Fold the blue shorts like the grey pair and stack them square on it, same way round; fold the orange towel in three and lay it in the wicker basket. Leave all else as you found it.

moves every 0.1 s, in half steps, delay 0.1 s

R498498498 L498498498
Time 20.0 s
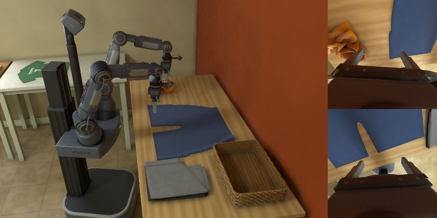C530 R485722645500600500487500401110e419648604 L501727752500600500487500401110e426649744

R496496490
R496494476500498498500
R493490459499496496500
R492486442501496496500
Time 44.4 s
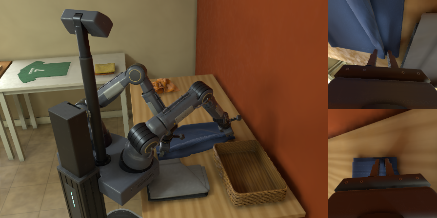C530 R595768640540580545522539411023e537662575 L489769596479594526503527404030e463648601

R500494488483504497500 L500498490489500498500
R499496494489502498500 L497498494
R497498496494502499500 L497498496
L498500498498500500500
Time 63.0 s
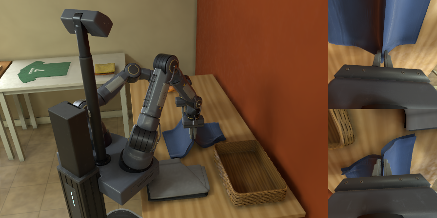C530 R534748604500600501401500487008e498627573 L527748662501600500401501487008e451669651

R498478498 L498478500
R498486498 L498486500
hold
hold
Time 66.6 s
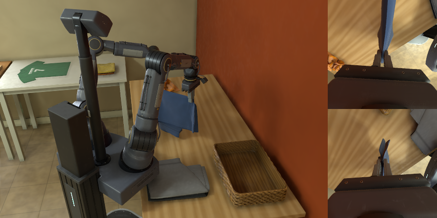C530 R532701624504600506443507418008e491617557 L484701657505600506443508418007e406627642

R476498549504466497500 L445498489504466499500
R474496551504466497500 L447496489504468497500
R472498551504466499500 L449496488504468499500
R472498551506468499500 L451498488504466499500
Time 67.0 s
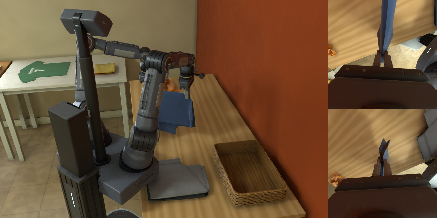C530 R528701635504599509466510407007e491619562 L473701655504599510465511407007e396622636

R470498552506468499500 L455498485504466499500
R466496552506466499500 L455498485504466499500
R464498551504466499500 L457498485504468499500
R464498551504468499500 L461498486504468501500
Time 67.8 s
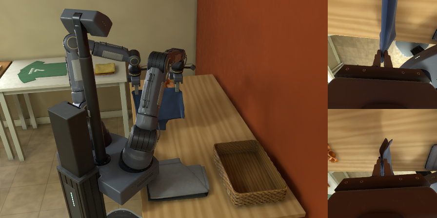C530 R513701657498599516512516402007e492625575 L456702650498599517513517402007e384618626

R454498552504466501500 L469498487502466502500
R452498551506466501500 L472498489502466502500
R450498549506468501500 L474498488504468501500
R449500547504468501500 L476498488504468501500
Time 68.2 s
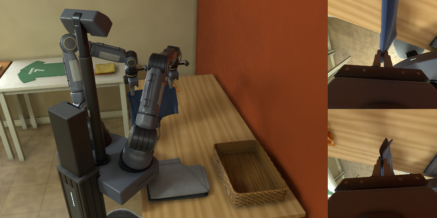C530 R504701669493598518536519409007e491630582 L450701648493598518535519409007e381617623

R447500548504468501500 L478498490505468503500
R445498548505468503500 L480500491503468504500
R441498547505466503500 L481500493503466504500
R443500544505468503500 L483498495503468504500
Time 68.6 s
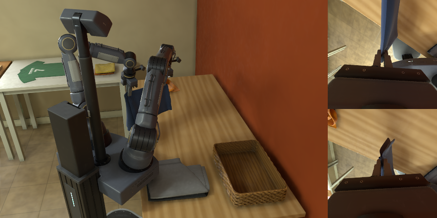C530 R493702679487598518555522420007e489637591 L445702646487597519555523420007e380617622

R446500538504472501500 L485498494503472504500
R456498530502476502500 L489498496502476502500
R467498522502482502500 L491500497502482502500
R480498514502488502500 L496498499502488502500
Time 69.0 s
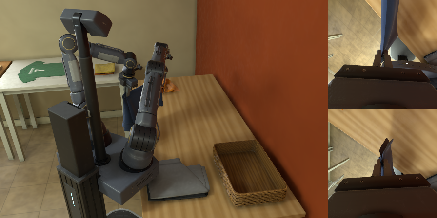C530 R482702688482597517570525433007e486646599 L442702646482597517570525433007e381617622

R489498506
L499498496
hold
hold
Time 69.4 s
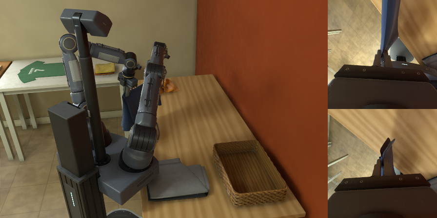C530 R479702690481597517573526437007e485649602 L441702646480597517573526437007e381617622

hold
hold
R501496496 L501496496
R503496495 L503496493
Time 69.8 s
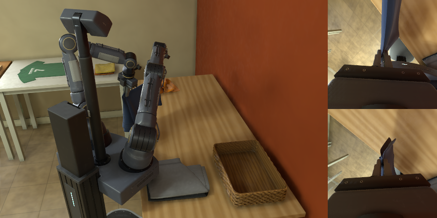C530 R479702690481597517573526437007e485649602 L441702646480597517573526437007e381617622

hold
hold
hold
hold
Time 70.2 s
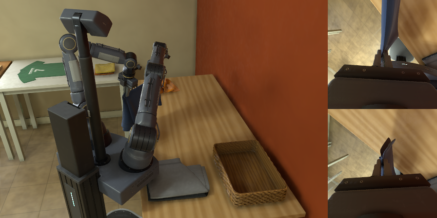C530 R479702690481597517573526437007e485649602 L442702646480597517573526437007e381617622

hold
hold
hold
hold
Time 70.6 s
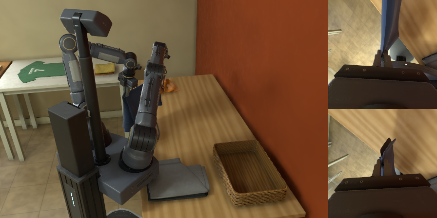C530 R479702690481597517573526437007e485649602 L442702646480597517573526437007e381617622

hold
hold
hold
hold
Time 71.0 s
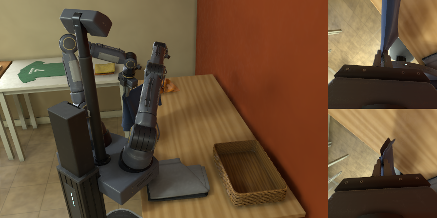C530 R479702690481597517573526437007e485649602 L442702646480597517573526437007e381617622

hold
hold
hold
hold
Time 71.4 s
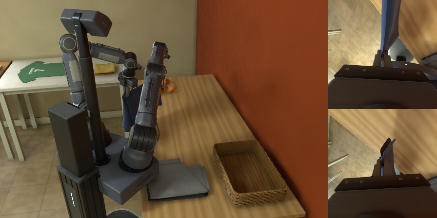C530 R479702690481597517573526437007e485649602 L442702646480597517573526437007e381617622

hold
hold
hold
hold
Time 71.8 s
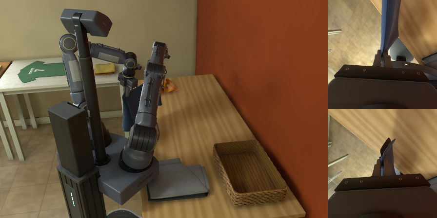C530 R479702690481597517573526437007e485649602 L442702646480597517573526437007e381617622

hold
hold
hold
hold
hold
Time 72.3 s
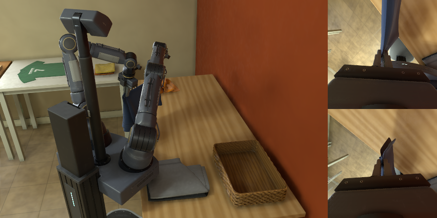C530 R479702690481597517573526437007e485649602 L442702646480597517573526437007e381617622

hold
hold
hold
hold
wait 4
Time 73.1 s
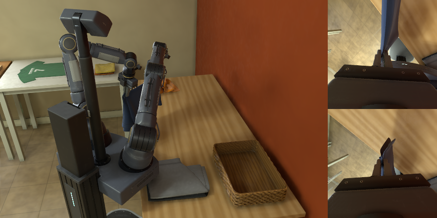C530 R479702690481597517573526437007e485649602 L442702646480597517573526437007e381617622

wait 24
B500500499
B498500493
B494499482
B489498469
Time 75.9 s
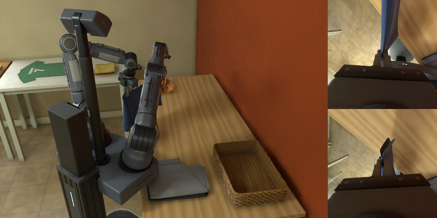C530 R481702689481597517572525436007e485649601 L442702645480597517572526436007e382617622

L499496494 B486497458
B483497447
B480497438
B477497432
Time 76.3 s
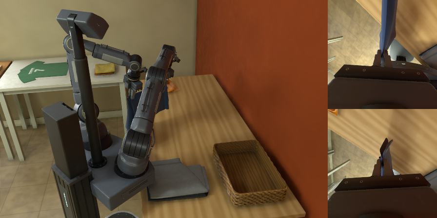C530 R495702674483597519563526427007e488649589 L451702636483597520563526427007e387617621

B475496425
B474496420
B473496419
B473496420
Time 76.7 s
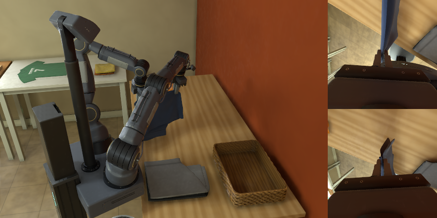C530 R514702647488597523546526415007e488649566 L463702619488597523546526415007e397617619

B475497423
B477497428
B478497434
B480497440
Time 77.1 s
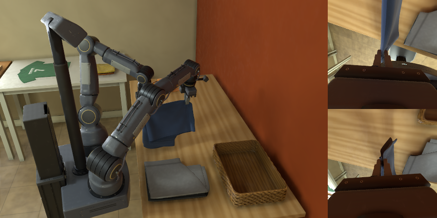C530 R527702616493597525526526407007e484649542 L471702600493597525526526407007e407617614

B484497451
B488497462
B492498474
B496500487
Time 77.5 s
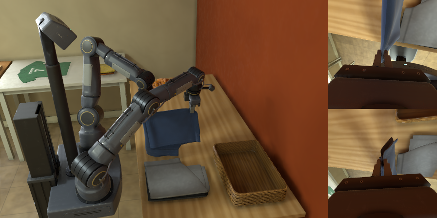C530 R531702596497597525514526404007e478649527 L474702588496597526514526404007e413617610

hold
hold
hold
hold
